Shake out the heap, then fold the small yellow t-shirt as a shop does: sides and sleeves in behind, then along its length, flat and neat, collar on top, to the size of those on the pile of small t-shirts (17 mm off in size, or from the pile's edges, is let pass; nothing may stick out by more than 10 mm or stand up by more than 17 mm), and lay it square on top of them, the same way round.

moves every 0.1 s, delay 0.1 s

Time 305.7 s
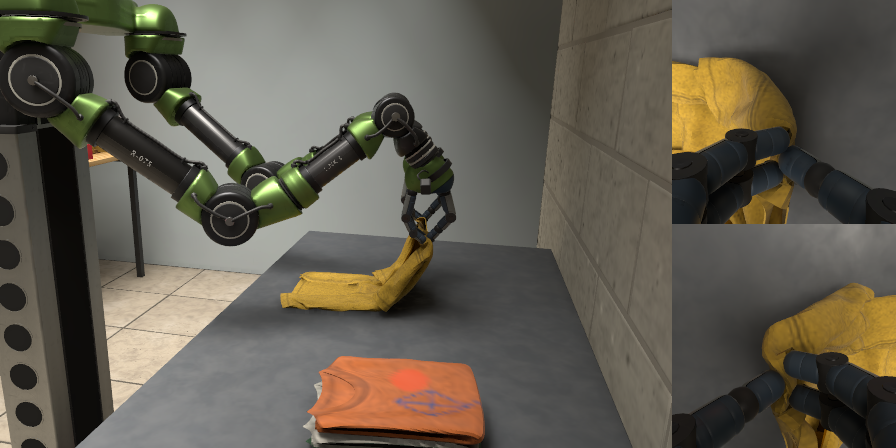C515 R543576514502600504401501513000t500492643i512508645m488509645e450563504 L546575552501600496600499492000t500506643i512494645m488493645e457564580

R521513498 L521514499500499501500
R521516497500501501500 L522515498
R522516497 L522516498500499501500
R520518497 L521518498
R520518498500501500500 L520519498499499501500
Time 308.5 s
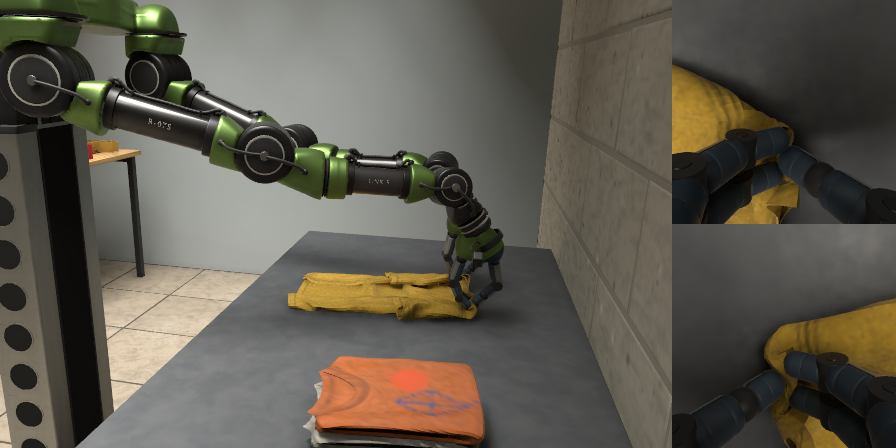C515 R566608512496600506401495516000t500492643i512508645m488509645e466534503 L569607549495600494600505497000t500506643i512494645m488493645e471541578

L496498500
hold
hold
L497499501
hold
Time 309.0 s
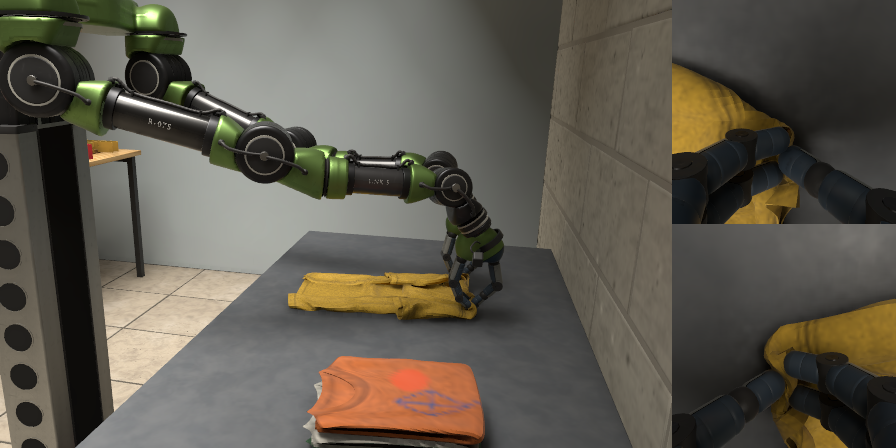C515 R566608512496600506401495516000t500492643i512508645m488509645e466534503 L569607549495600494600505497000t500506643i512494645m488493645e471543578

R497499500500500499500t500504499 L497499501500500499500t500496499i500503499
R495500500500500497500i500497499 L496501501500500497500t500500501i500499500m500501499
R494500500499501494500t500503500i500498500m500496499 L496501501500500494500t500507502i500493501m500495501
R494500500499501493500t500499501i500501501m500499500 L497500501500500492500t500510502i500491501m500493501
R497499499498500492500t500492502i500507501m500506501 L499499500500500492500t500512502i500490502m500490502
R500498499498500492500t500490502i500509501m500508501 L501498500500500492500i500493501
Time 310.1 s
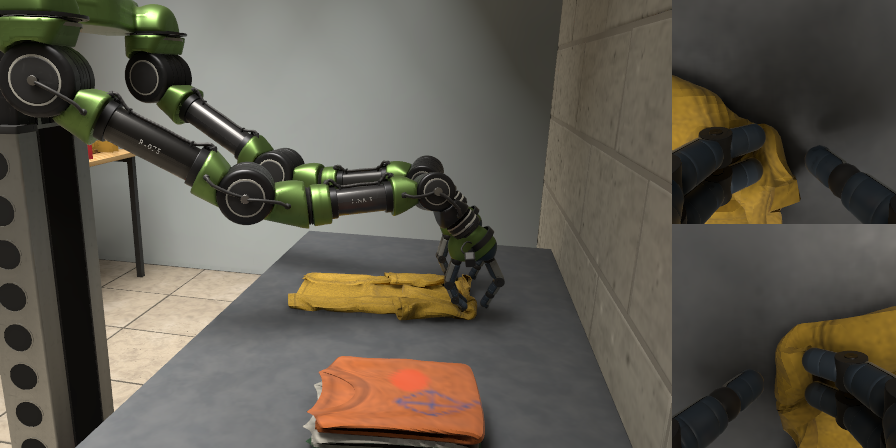C515 R567607511512599503402511517025t500478646i512520647m488521647e457553503 L570607550511599494599489497026t500522646i512479646m488479647e463556580

R500498500 L501498500500500495500
L500499500
L499499500
hold
hold
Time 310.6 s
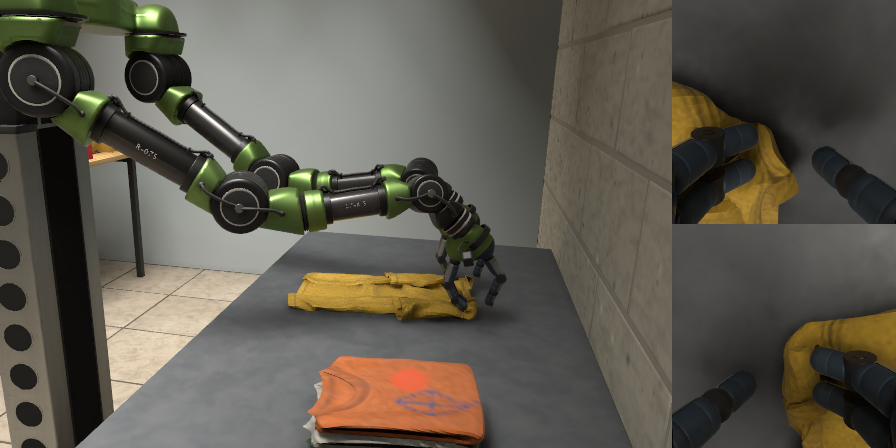C515 R568607511517598502403517517033t500474646i512524647m488525647e455557503 L571607550517598494598483497033t500526645i512476646m488476647e461560580

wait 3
L500500500
hold
hold
L500499500
hold
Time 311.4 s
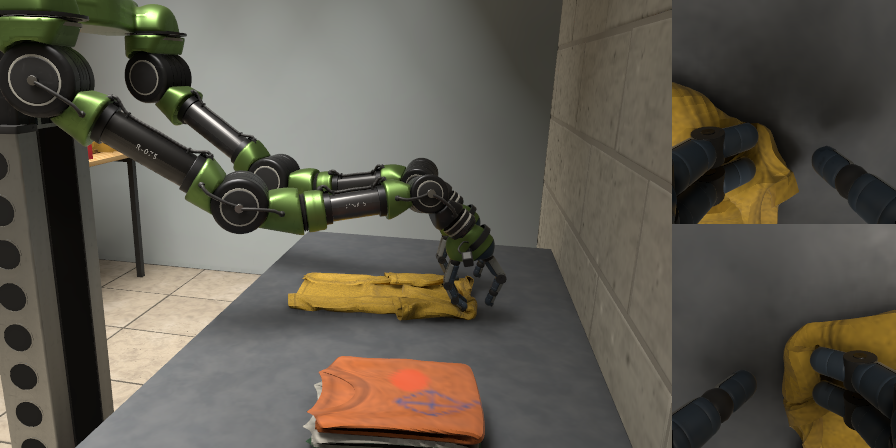C515 R568607511517598502403517517033t500474646i512524647m488525647e455557503 L571607550517598494598483497033t500526645i512476646m488476647e461559580

hold
hold
R499494500 L498494500i500499500
R498488500t500499500i500502500m500501500 L498489500t500501500i500498500m500498500
R497480500500501499500 L497481500500499500500
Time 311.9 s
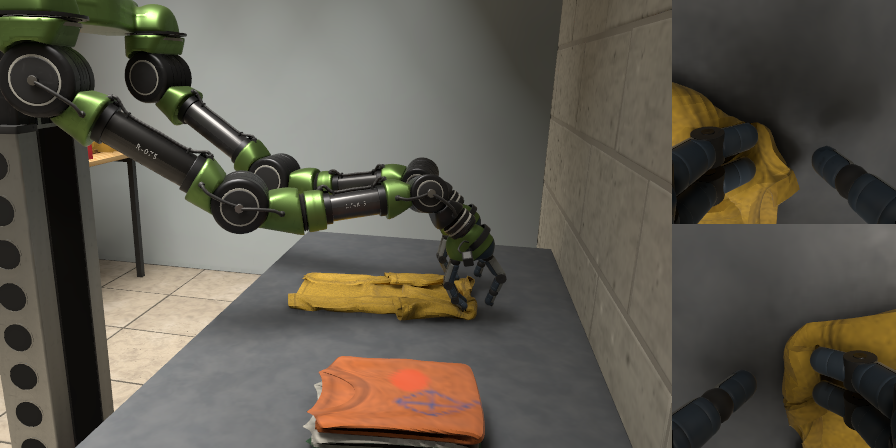C515 R568606511517598502403517517033t500474646i512524647m488525647e455557503 L571606550517598494598482497033t500526645i512476646m488476647e461559580

R496474501t500497500i500503500m500502500 L496475501t500502500i500498500
R495471501499502500500t500498500m500502500 L494469501500498500500
R494471501499502501500t500497500i500502500m500503500 L492468502501498501500
R492473500499503502500 L488469504501497502500
R489476499499503502500t500497500i500503500m500503500 L483470507502497502500m500499500
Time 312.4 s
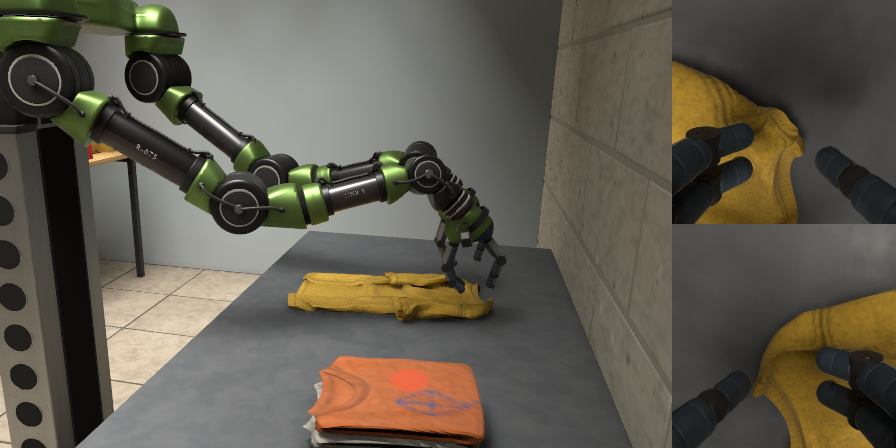C515 R567597511518598501403517518039t500471646i512528647m488528647e454557503 L570596550517598494599483499037t500528646i512473646m488474647e461559580

R486479499499503503500i500502500 L477471510502497502500
R483482498499503503500t500497500i500503500m500503500 L472472513502497502500
R481483498499503503500 L467474515502497503500
R480485497499503503500t500497500i500503500m500503500 L464476516501497503500t500501500i500499500
R480486497499503503500t500498500 L461479516501497503500
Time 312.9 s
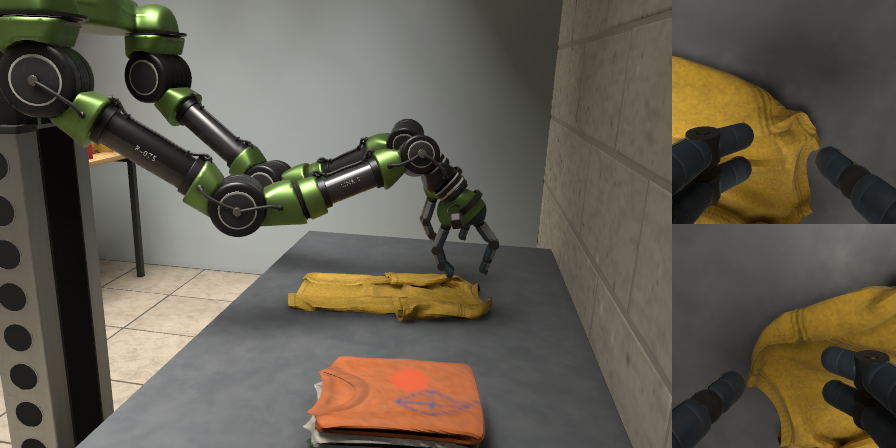C515 R561589511514599499404514522046t500468646i512531647m488531647e453558504 L560586554515599497599485503038t500528646i512473646m488473647e458563581

R480487497499503503500t500497500i500503500m500503500 L460481516502497503500
R480486497499503503500t500498500 L460484515502497503500
R480486497498503503500t500497500i500503500m500503500 L460486512502497503500
R481486497499503503500 L461489509501497503500
R482487498499503503500t500497500i500504500m500503500 L461492506501498503500
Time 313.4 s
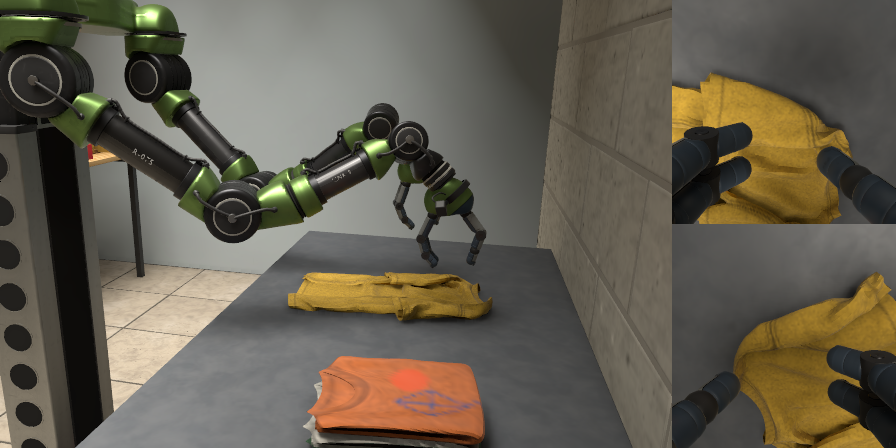C515 R553584509510599497404511526054t500464646i512535647m488535647e451562504 L544579560512599500599488507039t500529646i512473646m488473647e451572583

R483486498499502503500i500503500m500503500 L462493503
R483487498499502504500t500497500i500504500m500504500 L461494501500500502500
R483487498499502504500 L460495498500500502500
R483488498499502504500t500497500i500503500m500503500 L460495495500500502500
R484489498 L461497494
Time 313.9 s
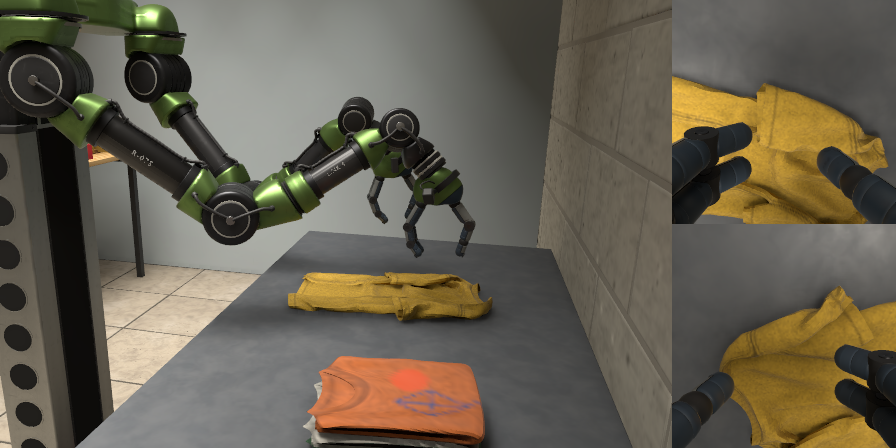C515 R548580509506600496405507529061t500460646i512539647m488539647e450563505 L531577561510600500599490507039t500529646i512473646m488473647e445576583

R486490498500501503500t500498500m500502500 L465497493500500502500
R489492498500501503500i500501500 L471498494
R492493499 L478499495500500502500
R494496499 L486499497
hold
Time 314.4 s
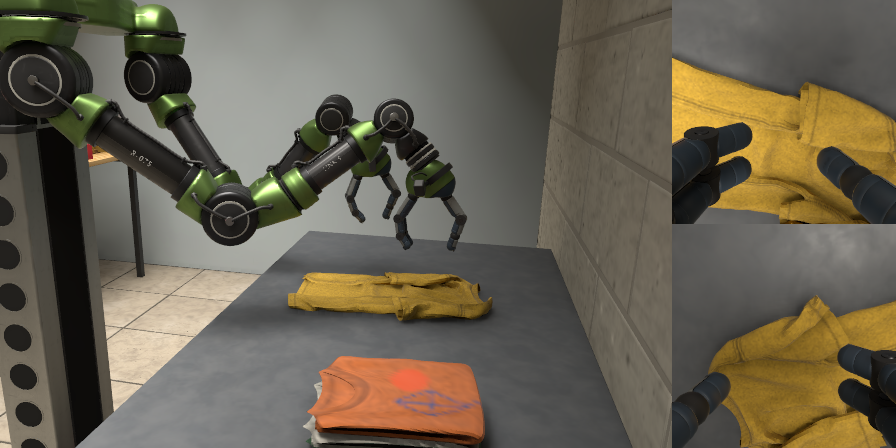C515 R543576508503600496405504530065t500458646i512540647m488541647e450563505 L519576559508600500599492508039t500529646i512473646m488473647e439580582

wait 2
R499499500
hold
L498500500
L496501498
L492503495500501500500
L488506491
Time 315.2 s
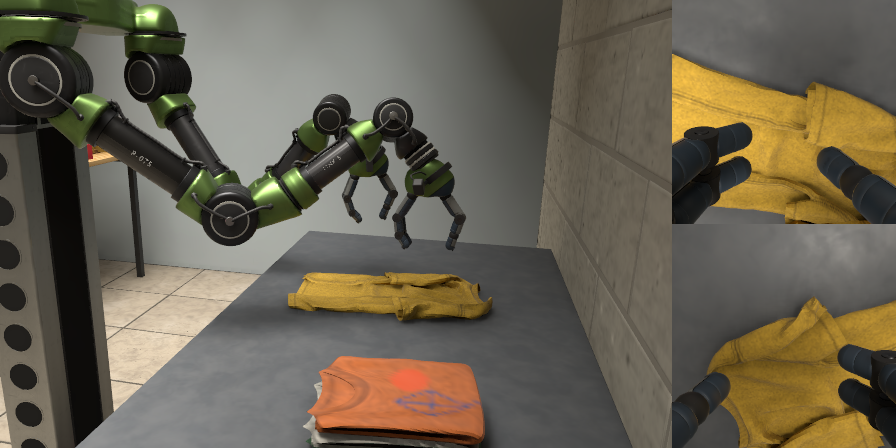C515 R543576508502600496405503530065t500458646i512541647m488541647e450563505 L518576558507600500599493508039t500529646i512473646m488473647e438581582

L483510488500502501500t500499500m500501500
L479513485500502502500i500501500
L477516482500502502500i500500501
L476519482500502502500t500499500i500501500
L476520482500502502500i500501500m500501500
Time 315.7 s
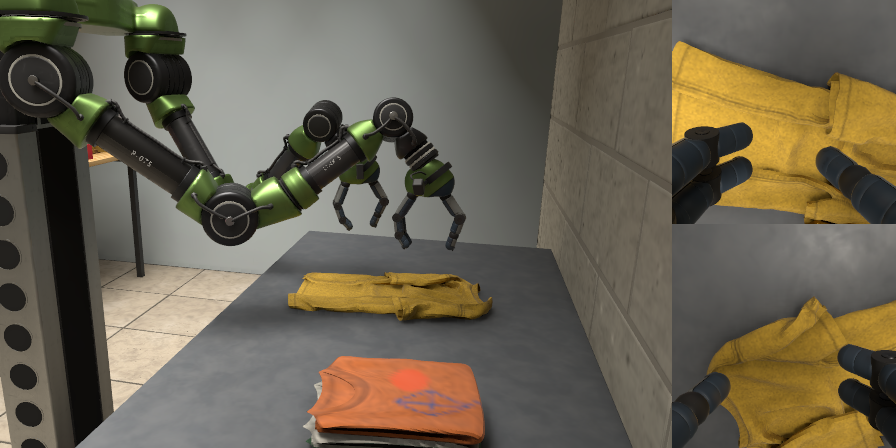C515 R543576508502600496405503530065t500458646i512541647m488541647e450563505 L511581553505600500600495505038t500528646i512473647m488474647e432584581

L476521483500502502500t500499500
L477522484500502502500
L478524486500502502500t500499500i500501500
L479524487500503502500m500501500
L480525488500503502500t500496499i500503499m500504499
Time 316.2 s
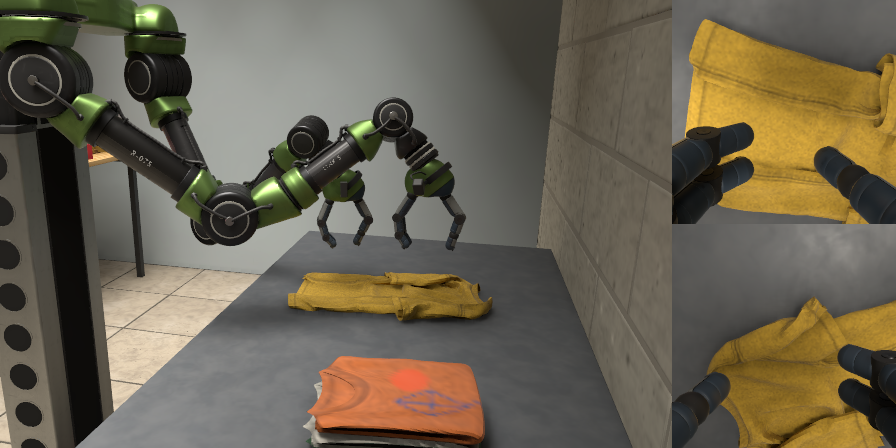C515 R543576508502600496405503530065t500458646i512541647m488541647e450563505 L503588547503600500600497503036t500527645i512474647m488474647e426587581

L481525489t500499500i500501500m500501500
L482526490500502502500i500501500
L482527491
L483529492
L484530493499501500500
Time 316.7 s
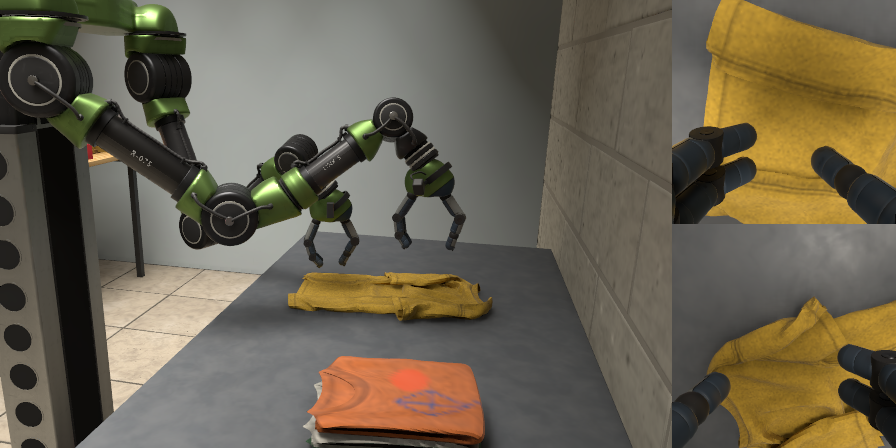C515 R543576508502600496405503530065t500458646i512541647m488541647e450563505 L496599543501600500600499500033t500525645i512475646m488476647e418591583

L487529495
L490527497
L494522498500500500500
L496517499
L498510500
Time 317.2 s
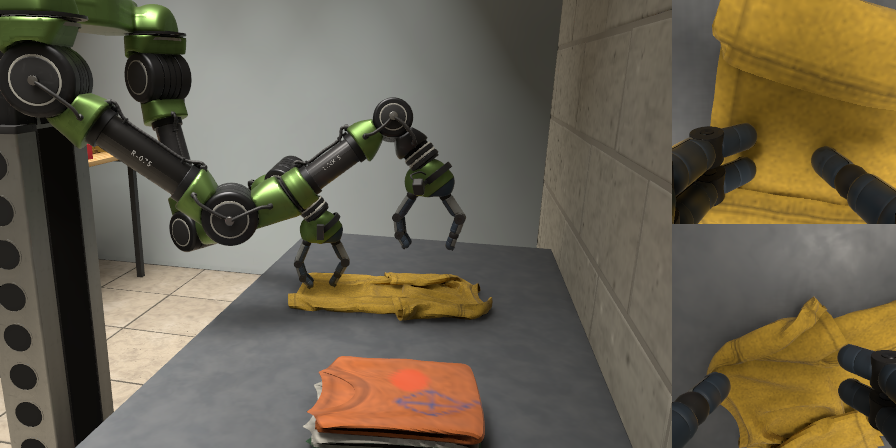C515 R543576508502600496405504530065t500458646i512541647m488541647e450563505 L491610541500600499600500499033t500525645i512475646m488476647e411594587

hold
hold
hold
L497501501m500499500
L495501501
L492501502
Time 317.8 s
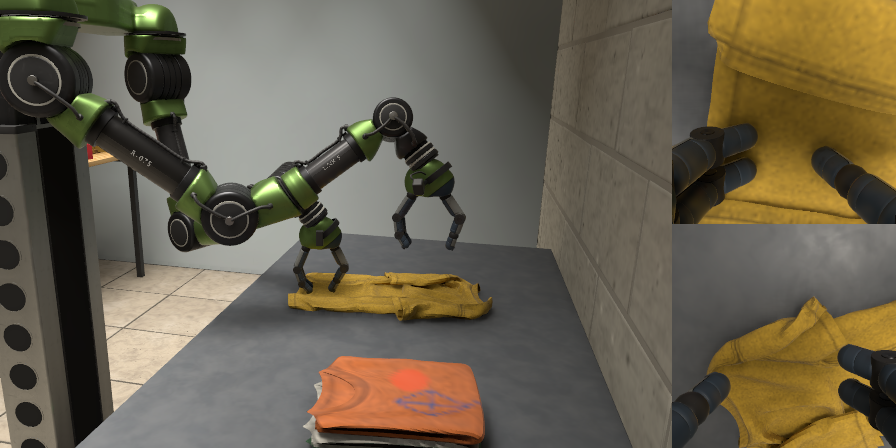C515 R543576508502600496405504530065t500458646i512541647m488541647e450563505 L490612541500600500600500499032t500526645i512476646m488476646e410594588

L489501503i500499501
L485501504m500498501
L483501504
L481501504
L481501504i500498501m500498501
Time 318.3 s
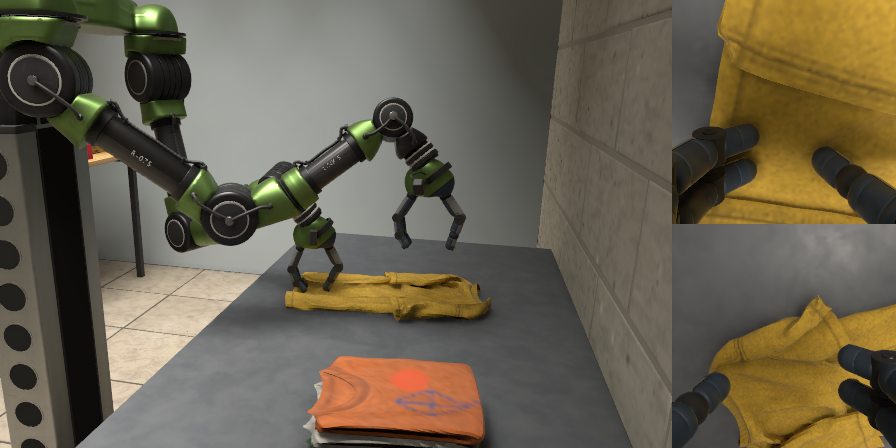C515 R543576508502600496405504530065t500458646i512541647m488541647e450563505 L487612541501600500600499499032t500526645i512477646m488476646e408595589

L481501504m500497501
L481501505i500497501
L482501505m500497500
L484501504
L486501503
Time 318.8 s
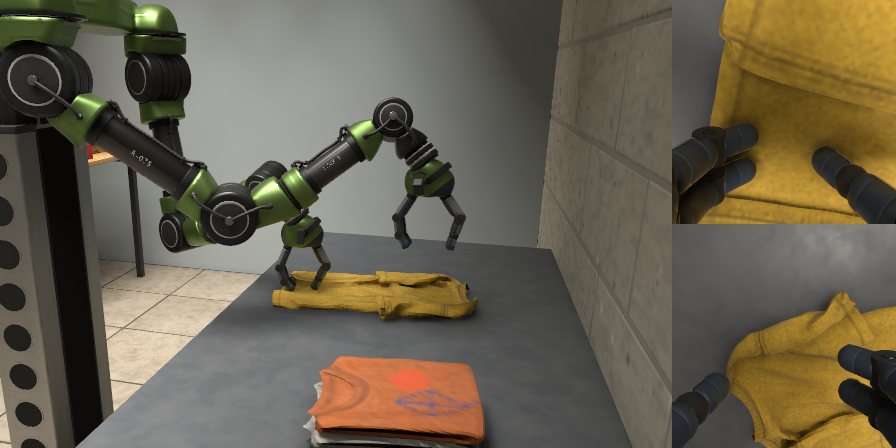C515 R543576508502600496405503530065t500458646i512541647m488541647e450563505 L480612543500600499600500499033t500526645i512476647m488476647e403596592

L489501502
hold
hold
Li500497500
Lm500499501
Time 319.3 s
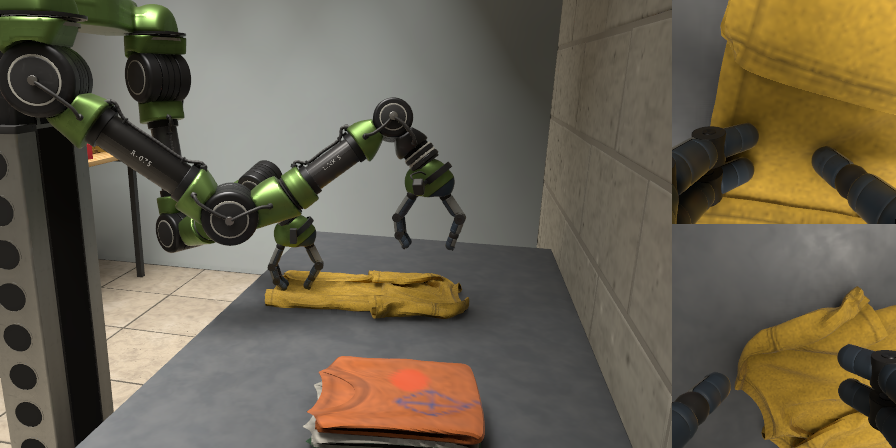C515 R543576508502600496405504530065t500458646i512541647m488541647e450563505 L477612544500600500600500499033t500526645i512476647m488475646e401597594

hold
Li500497501
hold
L498500501
R498500500500502499500 L498496501500499500500
R496500500501504499500t500501500i500499500m500499500 L499490501500498499500
R494501499502507497500t500504500i500497500m500497500 L500480500500496498500i500499500m500499500
R492502499503510496500t500502500i500498500 L501472500499493497500i500501500m500501500
R490504499505513496500t500504500i500497500m500497500 L502470501498490497500i500502499
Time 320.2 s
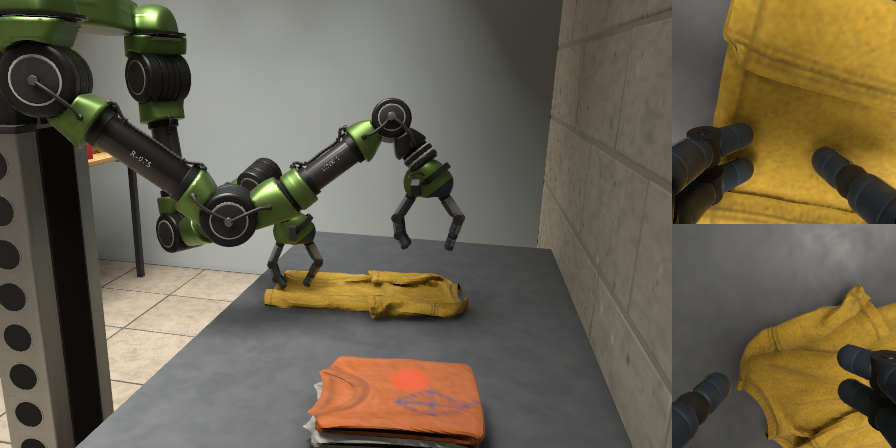C515 R542576508503600496406504534063t500459646i512540647m488540647e449564505 L477610544501600500600499501035t500526645i512473647m488474647e401597593

R488505499506515496500t500501500 L505471503496486497500
R487506498507516496500t500504500i500497500m500497500 L510474508495483497500
R487507498507517496500t500501500i500499500m500499500 L516476513493480498500
R487508498507517496500t500504499i500497499m500497499 L522479519492479498500
R487510498508517497500t500501500i500499500m500499500 L527481524492478498500
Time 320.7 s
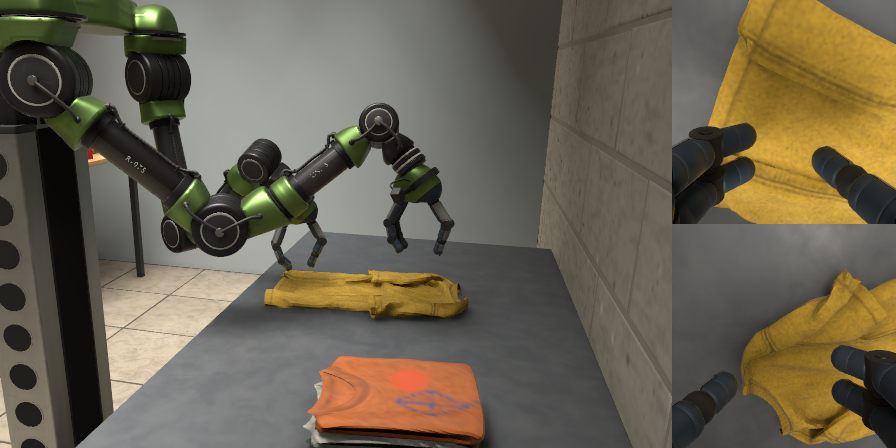C515 R538578507509600503414506551056t500463646i512537647m488536647e445569504 L480599546505600495598496519034t500526645i512475646m488475647e406595590

R486510498508517497500t500504500i500497500m500497500 L531484527492478498500
R486511499508516497500t500501500 L533487529492478498500
R486511499508516496500t500503500m500497500 L533490527492478497500
R486512499508517497500t500501500i500497500 L533493525492478497500
R485512500508518497500t500503500i500498500m500498500 L533495521491479498500
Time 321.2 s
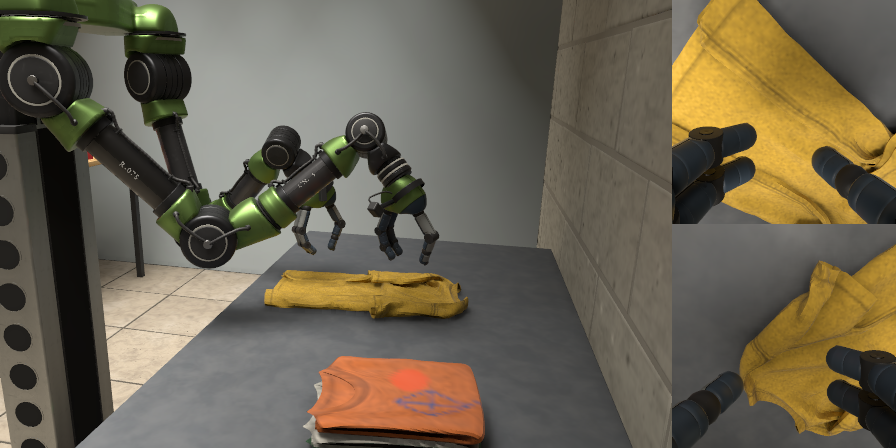C515 R533583507515598511428503570050t500467645i512534646m488533647e439574503 L492593555510598486588498547034t500526645i512475646m488475647e413594589

R485512500509518498500t500502500i500497500m500497500 L533498519491479499500
R485513501509518499500t500503500 L533501516491479500500
R485514500509518499500t500506499i500495499m500495499 L534503514490479500500
R484515501510519499500t500501500i500499500m500499500 L534505513490479500500
R484515501510519499500t500504499i500496499m500496499 L535507512490479500500
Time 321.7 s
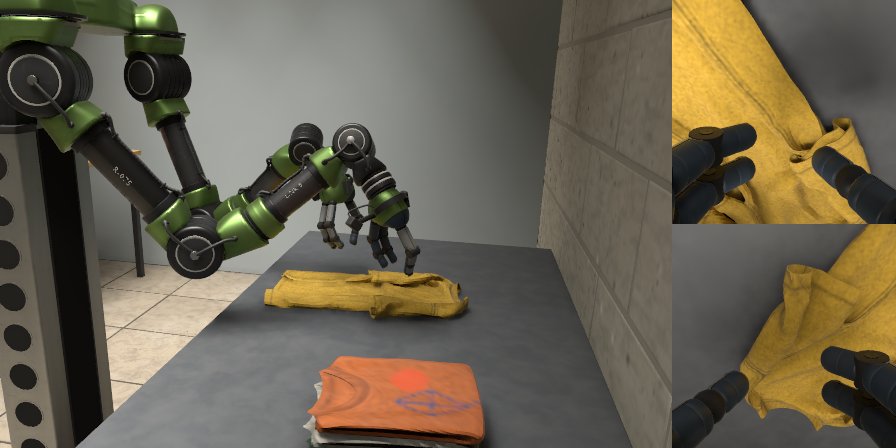C515 R528588507522596518447496585041t500471645i512530646m488529647e434579502 L505593562516596478571504570034t500526645i512475646m488475647e421591590

R485514501509517499500t500501500i500500501m500499500 L533508510491480500500
R486513501508515500500t500504500i500498500m500497500 L531509508492482500500
R489511501506512500500t500500501i500500501m500500501 L525508506493485500500
R491508501505510500500t500503500i500497500m500497500 L519507504495489500500
Rt500498500i500499500m500500501 L512504503
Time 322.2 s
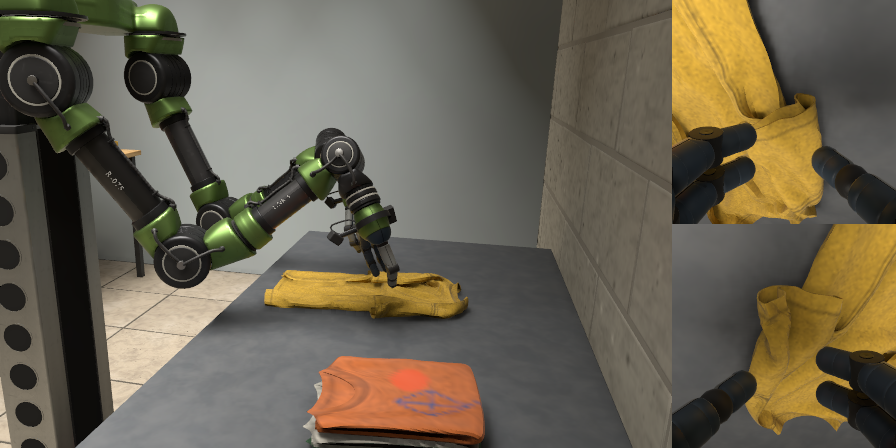C515 R523593508528593524467486593035t500475645i512528646m488527646e428583501 L518596566522593471551514585034t500526645i512475646m488475647e428588590

Rt500498500m500501500
R498500500m500501500
hold
hold
R499500500 L499499495501499500500
R499501500500500501500 L499500490502499501500
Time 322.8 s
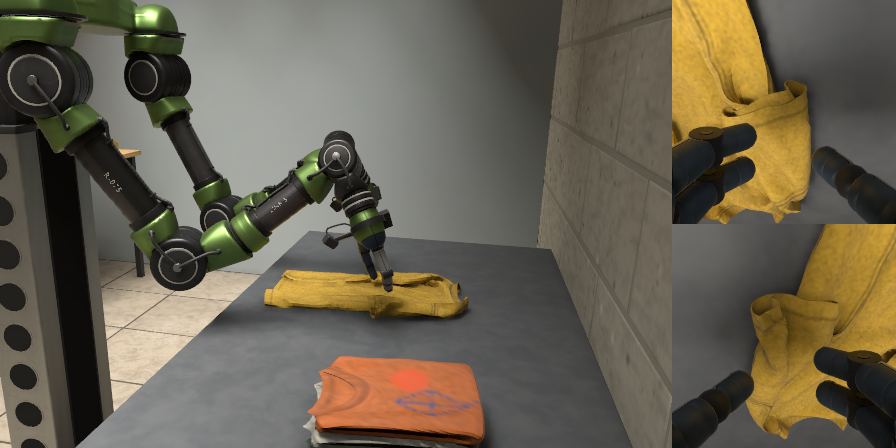C515 R522595508529593524472484595036t500473645i512526646m488527647e427584501 L521597566524592470546516587034t500526645i512475646m488475647e430588590

R499503499 L500500482504498501500
R500505498499500502500 L501501477506498501500
R500507498499500502500 L502503473508497502500
R500509498499500503500 L502504471509496502500
R500512499499501503500 L502506472510496502500
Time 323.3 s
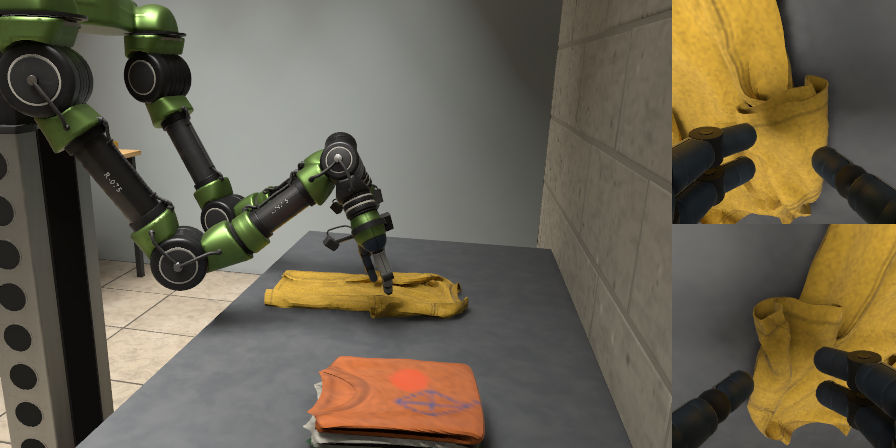C515 R522596508527593524473484595036t500473645i512526646m488527647e427583501 L522598560523594476544512589034t500526645i512475646m488475647e432586586

R499514499499501503500t500501500m500499500 L501507474510496502500
R499515499499501503500t500500501i500499500 L501509480510496502500
R499516499499500503500t500500501 L500510485510496502500
R499518500499500502500t500499500 L500513491
R499520500t500500499 L499516495505498501500
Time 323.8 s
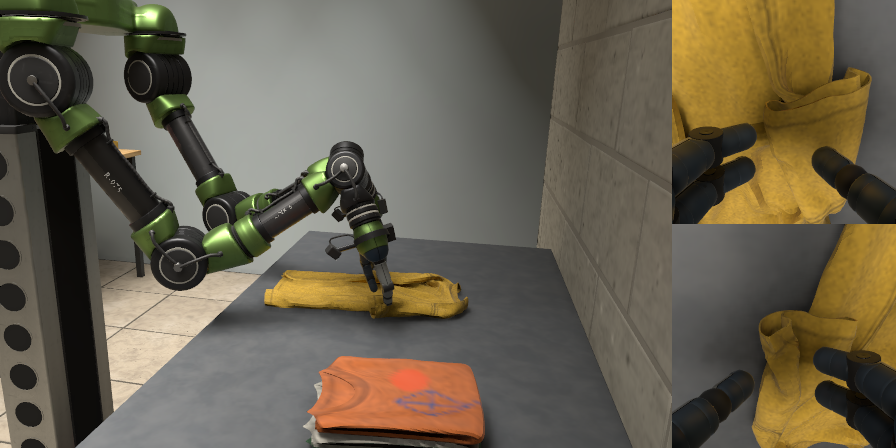C515 R522602507523595523474484595036t500473646i512526646m488526647e427583501 L523601551521597490538501592034t500526645i512475646m488475647e435582578

R499520500 L499518499
R499520501 L499520500
R499517501 L499518500
R499513501t500503500i500498500m500497500 L499514500t500498500i500502500m500502499
R499508501 L499509499t500497499m500504499
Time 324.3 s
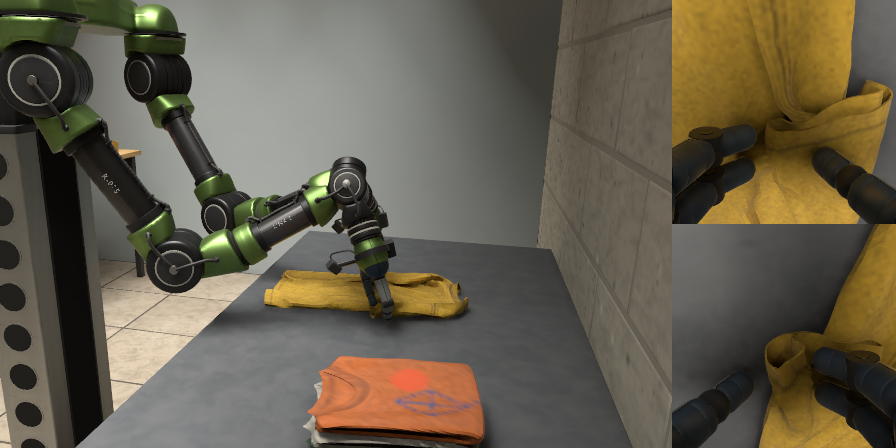C515 R522610507522595522474484595035t500473645i512525646m488526647e425585501 L523609550521598495537497593033t500526645i512475646m488475647e434582578

Ri500497500m500497500 Lt500497500i500502500m500504500
R499501502i500499500 L499501499m500501500
Rt500504499i500496499m500496499 L498500499t500495499i500504499m500503499
R498501503t500508498i500494498m500494498 L498500498t500491497i500507498m500507498
Rt500506499i500495499m500495499 Lt500491497i500507498m500507498
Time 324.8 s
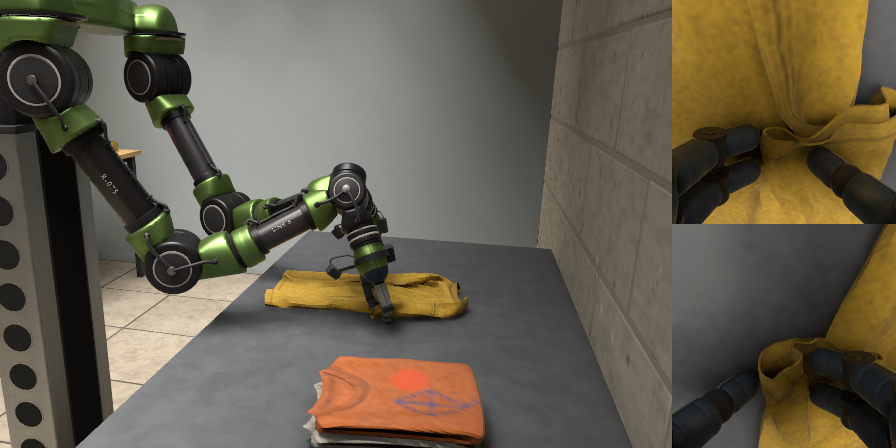C515 R522611507523595522474484595029t500476645i512522646m488522646e424585501 L523610549521598495537497593026t500522645i512478646m488479646e433582578

R498499502t500505499i500496499m500495499 L498499498t500493498i500505499m500506499
R499498502t500501500i500499500m500498500 L498499498i500504500m500504499
R499498502t500501500i500499500m500498500 Lt500497500i500503500m500503500
R499498503 L499499498t500497500i500503500m500503500
Rt500501500i500499500 Li500503500m500503500
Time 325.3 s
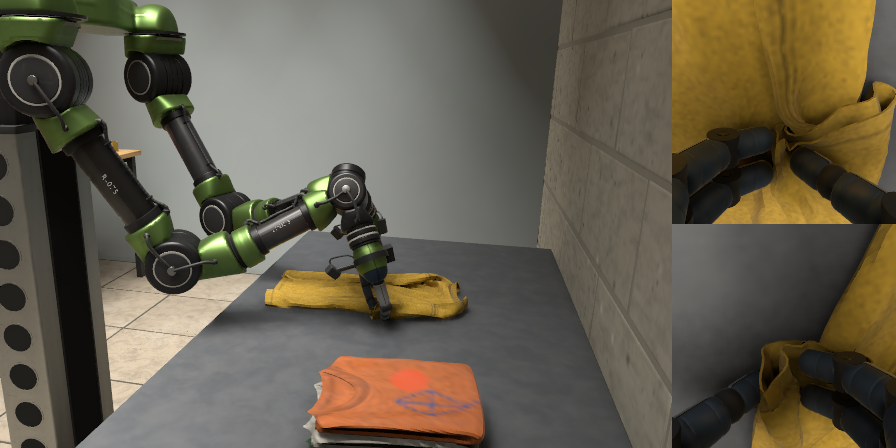C515 R522611508522595522474484595016t500483643i512517645m488516645e424585501 L522610549521598495537497593008t500512642i512486645m488487644e433583577

R499498502t500502500i500498500m500499500 L498500498t500497500i500503500m500503500
Rm500498500 L498500500i500503500m500503500
R499499500 Lt500497500i500503500
Rt500502500i500498500m500498500 L499499501t500497499i500503499m500503499
Rm500498500 L500499501t500497499i500503499m500503499
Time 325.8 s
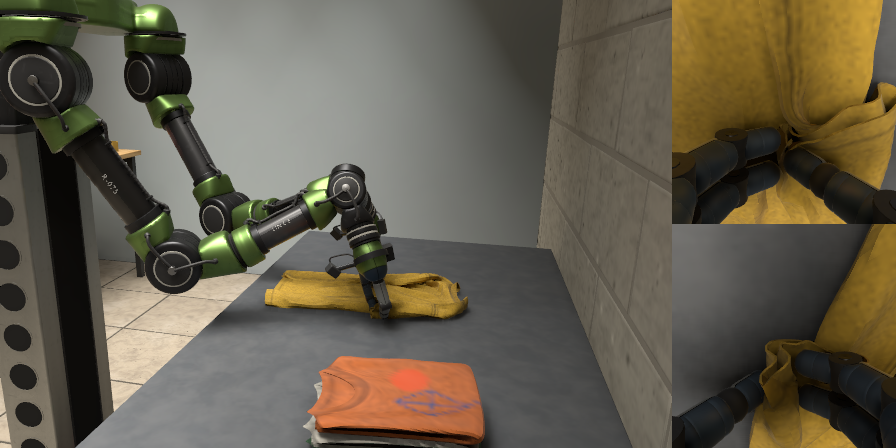C515 R522611509522595522474484595012t500485643i512515645m488514645e424585501 L522611548521598495537497593000t500508642i512490645m488491645e433583577

Rt500502500i500498501m500498500
Rt500502499i500498500m500497499
Rt500503500i500497500 Li500502500
Rm500497500 Lm500502500
Rt500502500i500498500m500498500
Rt500503499i500497499m500497500 Lt500497500
Rt500503499 Li500503499m500502499
Rt500503499i500497499m500497499 Lm500503499
Lt500496499i500504499
